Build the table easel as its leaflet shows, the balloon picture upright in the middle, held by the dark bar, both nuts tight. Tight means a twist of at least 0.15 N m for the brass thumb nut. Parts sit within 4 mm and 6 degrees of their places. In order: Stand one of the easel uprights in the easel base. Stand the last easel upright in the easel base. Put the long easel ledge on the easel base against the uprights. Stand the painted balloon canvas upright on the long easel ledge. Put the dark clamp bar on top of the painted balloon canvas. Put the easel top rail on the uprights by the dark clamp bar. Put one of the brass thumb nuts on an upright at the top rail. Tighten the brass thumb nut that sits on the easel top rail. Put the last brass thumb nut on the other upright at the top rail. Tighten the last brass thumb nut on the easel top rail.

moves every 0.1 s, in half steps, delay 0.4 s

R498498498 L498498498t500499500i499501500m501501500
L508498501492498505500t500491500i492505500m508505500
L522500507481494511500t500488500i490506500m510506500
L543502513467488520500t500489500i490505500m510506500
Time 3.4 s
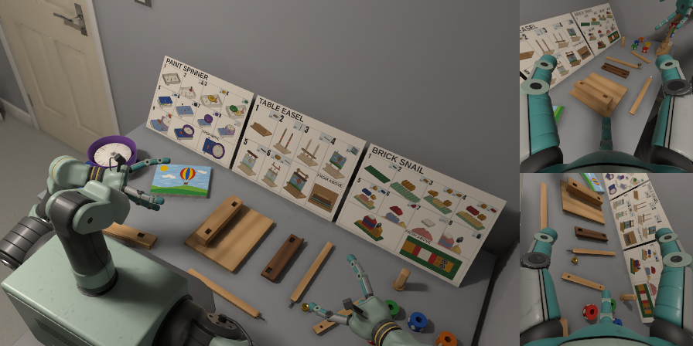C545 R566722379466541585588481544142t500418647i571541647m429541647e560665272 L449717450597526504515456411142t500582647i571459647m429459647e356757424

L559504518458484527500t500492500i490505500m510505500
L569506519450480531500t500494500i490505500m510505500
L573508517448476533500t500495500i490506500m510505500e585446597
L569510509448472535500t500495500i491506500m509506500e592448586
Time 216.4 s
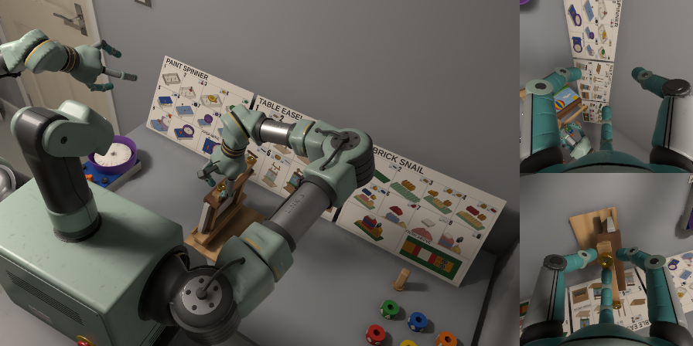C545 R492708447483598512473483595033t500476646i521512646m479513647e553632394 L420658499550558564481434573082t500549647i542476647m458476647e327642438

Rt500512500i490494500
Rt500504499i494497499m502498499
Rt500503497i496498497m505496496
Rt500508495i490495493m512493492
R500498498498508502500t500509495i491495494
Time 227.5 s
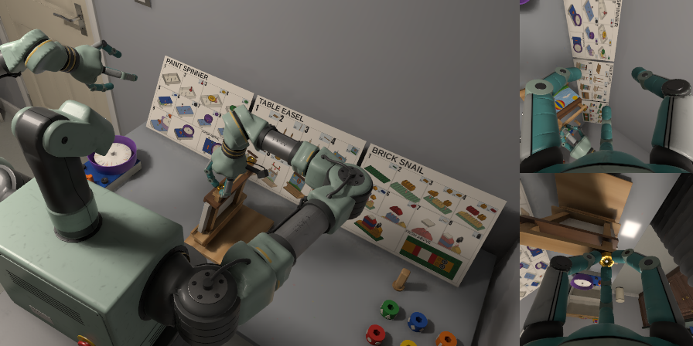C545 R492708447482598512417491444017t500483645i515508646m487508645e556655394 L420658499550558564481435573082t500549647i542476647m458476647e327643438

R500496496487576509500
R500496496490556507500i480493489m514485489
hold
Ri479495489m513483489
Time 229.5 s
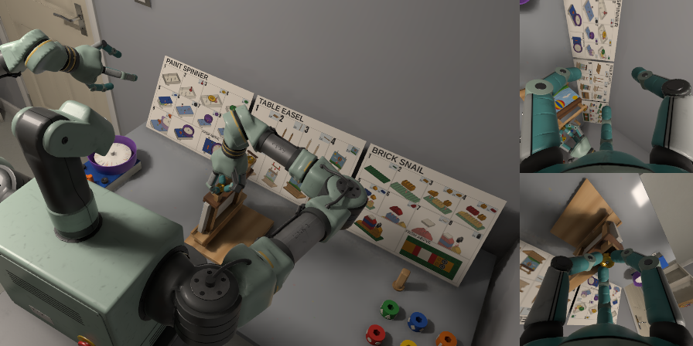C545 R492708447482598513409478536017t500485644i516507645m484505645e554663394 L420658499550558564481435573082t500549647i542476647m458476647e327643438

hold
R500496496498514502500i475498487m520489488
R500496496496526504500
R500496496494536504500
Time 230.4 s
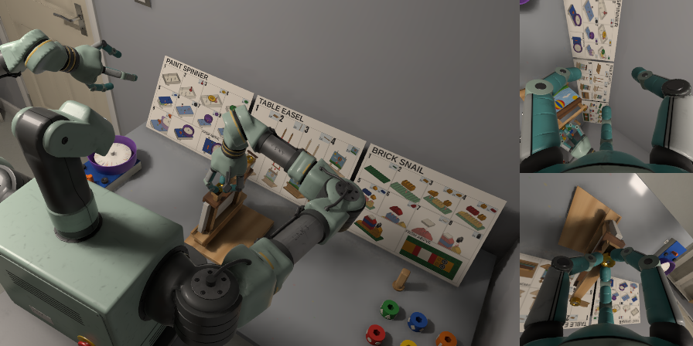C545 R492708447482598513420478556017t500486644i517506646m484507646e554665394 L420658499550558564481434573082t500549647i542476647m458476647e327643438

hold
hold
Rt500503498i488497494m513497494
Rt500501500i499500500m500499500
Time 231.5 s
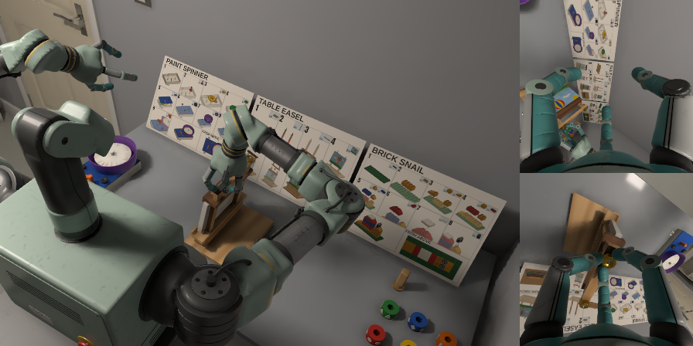C545 R492708447481597512426478563021t500485644i519508646m481504646e554666394 L420658499550558564481434573082t500549647i542476647m458476647e327643438

Rt500497501
Rt500500501m500501500
hold
Rt500501500
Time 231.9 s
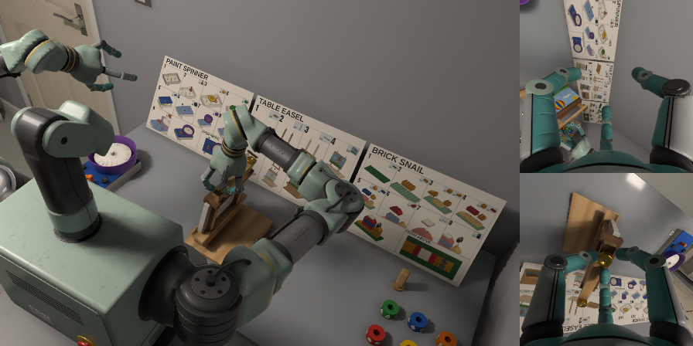C545 R491708447481597512426478563033t500476646i522512647m478511646e554666394 L420658499550558564481435573082t500549647i542476647m458476647e327643438

hold
hold
hold
hold
hold
R502498498
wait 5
R502498496
R502500494502496498500
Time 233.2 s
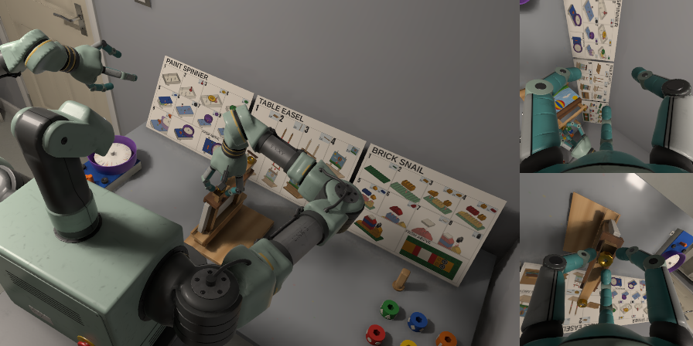C545 R492708447481597512426478563034t500475646i522512647m478512646e554666394 L420658499550558564481434573082t500549647i542476647m458476647e327643438

R502500494506468494500
R502500496511436491500
R502498498515410489500
R502498496517402489500
R500496496519400487500
R500496496519404489500
R500496496513430491500
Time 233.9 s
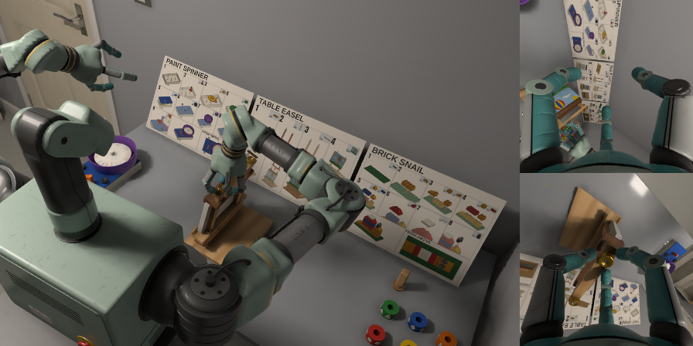C545 R492709447482598512410479539034t500475646i522512647m478512646e554664394 L420658499550558564481434573082t500549647i542476647m458476647e327643438

hold
hold
hold
hold
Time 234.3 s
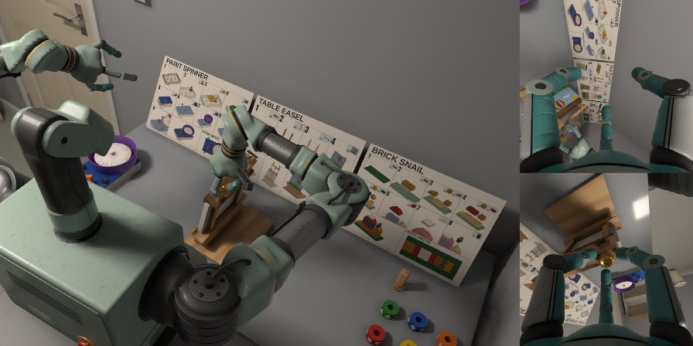C545 R492708447482598512403484484034t500475646i522512647m478512646e555659394 L420658499550558564481434573082t500549647i542476647m458476647e327643438

R500498498t500508500i492496499m507497500
R500498498500500502500t500512500i488494499m510495500
Rt500512500i489494500m510495500
Rt500501499i497499499m503499499
Rt500506496i490494493m509495494
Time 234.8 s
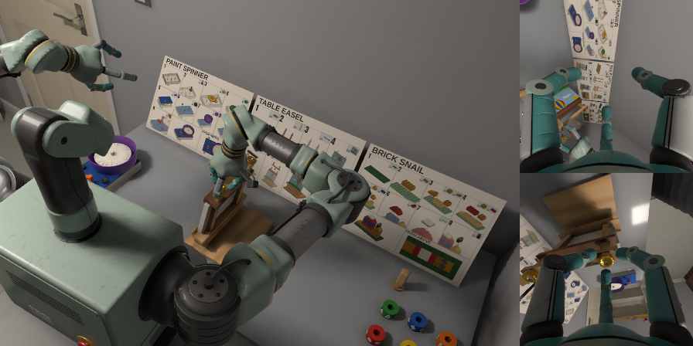C545 R492708447482598512403485479032t500476646i521511647m479512646e555658394 L420658499550558564481435573082t500549647i542476647m458476647e327643438

R502500498500502500500t500513492i482489487m517490488
R502498498498516502500t500511494i485491490m514492491
R502496498494534504500i486492492m513493493
R500496496492548507500
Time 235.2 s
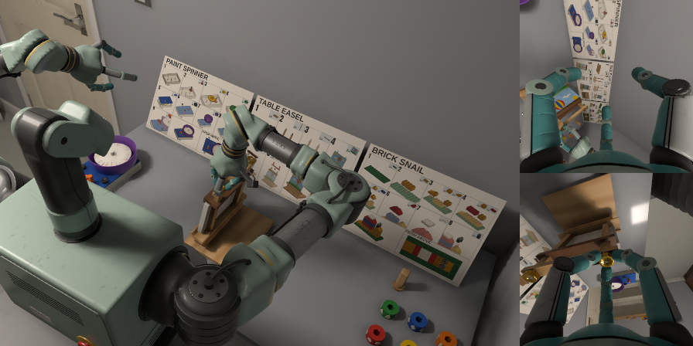C545 R492708447482598512403484479020t500482647i515509647m484509647e555659394 L420658499550558564481434573082t500549647i542476647m458476647e327643438

R500496496490550507500m512493493
R500496496494536504500t500511495i483493491m511491493
Rt500513493i481492489m512489491
Rt500515492i478492487m513487490
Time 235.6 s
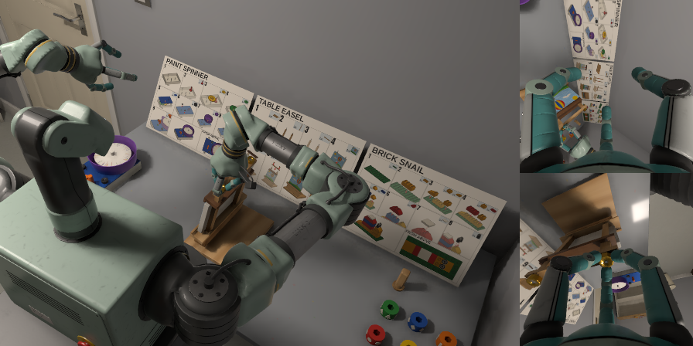C545 R492709447481598512402482494018t500483646i516507646m486509645e555660394 L420658499550558564481435573082t500549647i542476647m458476647e327643438

Rt500516492m514486490
hold
Rm514485489
hold
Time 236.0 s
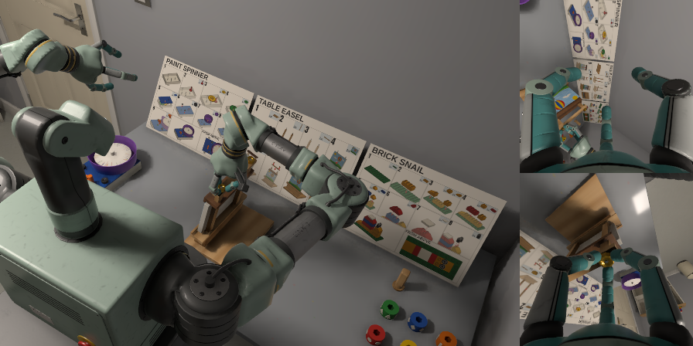C545 R492709447482598512402480510017t500483645i515506645m487510645e555661394 L420658499550558564481435573082t500549647i542476647m458476647e327643438

hold
R502494496i478493488m514484490
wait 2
R502494496496518502500m514483489
R500496496494534504500
R500496496490548507500
R500496496490550507500i481494490m515483488
R502496498490552507500
R502498498490550507500i481497490m514480488
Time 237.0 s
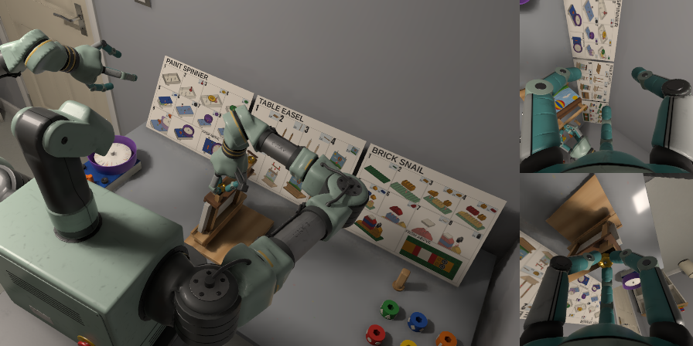C545 R492708447482598512404480517017t500483646i513506645m486510646e555662394 L420658499550558564481434573082t500549647i542476647m458476647e327643438

R502498496494536504500
R502496496496520502500i480498490m512477488
hold
Ri480499490m511476488
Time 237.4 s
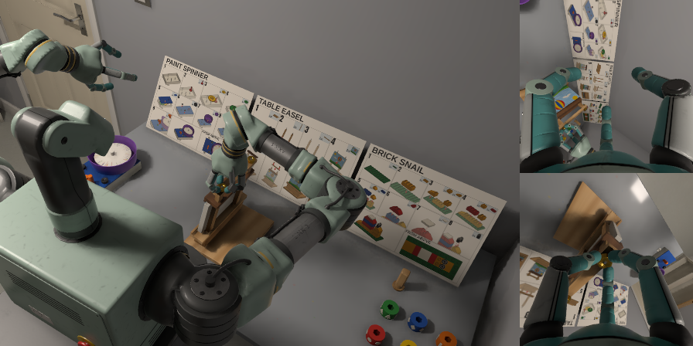C545 R492708447482598512414478545016t500482646i513504645m487512646e554664394 L420658499550558564481435573082t500549647i542476647m458476647e327643438

hold
Rt501516491i480500490m511475487
R502498496
R500502498
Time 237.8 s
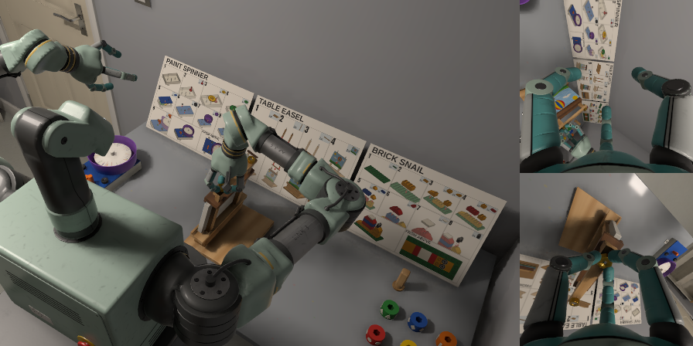C545 R492708447482598512418478552016t500482646i513504645m487512646e554665394 L420658499550558564481435573082t500549647i542476647m458476647e327643438

hold
hold
R502502498t501516492i481500491
hold
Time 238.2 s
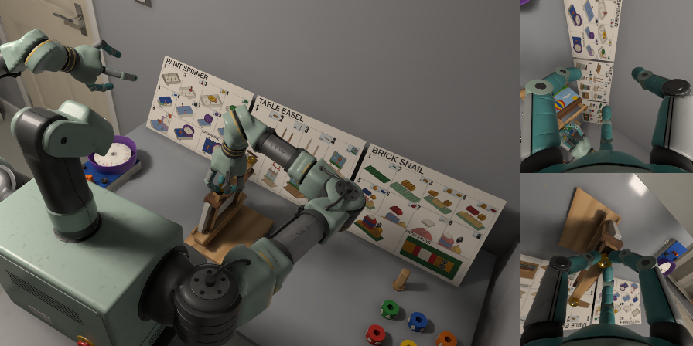C545 R492708447482598512418478552016t500482646i513505645m486511646e554665394 L420658499550558564481435573082t500549647i542476647m458476647e327643438

hold
Rt500509496i491498496m508488494
Rt500501500i500499500m501500500
Rt500498500i501500500m499501500
Rt500497500i501502500m497501500
Rt500496500i502503500m495500500
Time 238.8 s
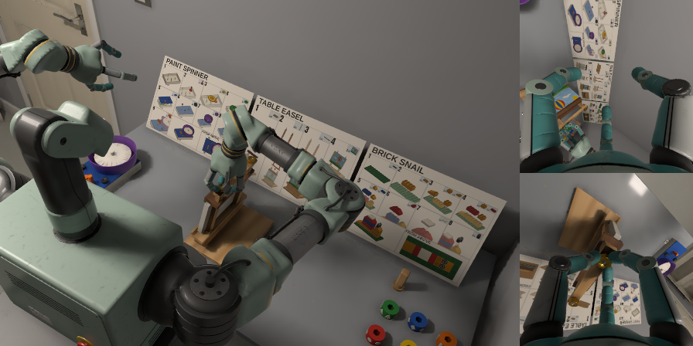C545 R491709447482598512418478552017t500482646i513505645m486511646e554665394 L420658499550558564481434573082t500549647i542476647m458476647e327642438

Rm496500500
Rt500499499m496500500
Rt500500499i501501499
R500496496t500501500m497501501
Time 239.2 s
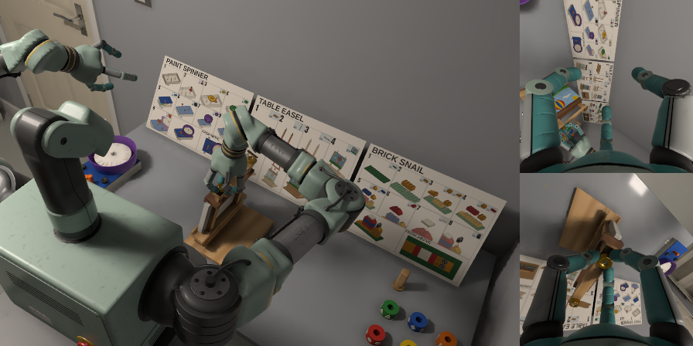C545 R492709447482598512418478553023t500479646i516506645m485513645e554665394 L420658499550558564481435573082t500549647i542476647m458476647e327643438

R502492496
hold
Ri502501501
Rt500498500i503503501m499500500
Rt500498501i503503502
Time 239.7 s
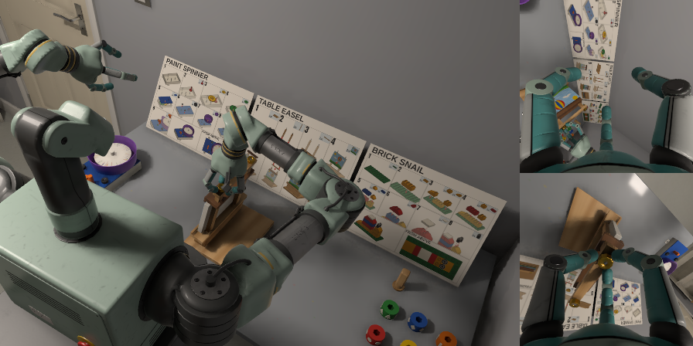C545 R492709447482598512418478553027t500478646i517508644m481513646e554665394 L420658499550558564481434573082t500549647i542476647m458476647e327643438

Rt500498501i503503502m498499501
Ri502502501m499499500
Rt500499500
hold
Rm499500500
R500498496i500501500
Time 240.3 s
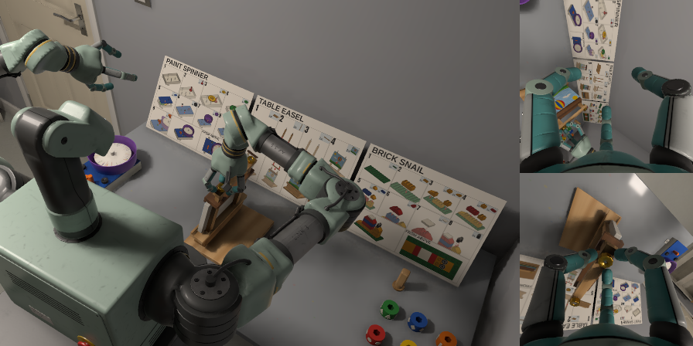C545 R492708447482598512418478553033t500475647i521512646m479512646e554665394 L420658499550558564481434573082t500549647i542476647m458476647e327643438

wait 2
R504482494t500498500i502501500m498501500
R510462493
R524440492506496502500
R540430491512492505500
R568430492527482508500
R596436494539474509500
R620444490548472505500
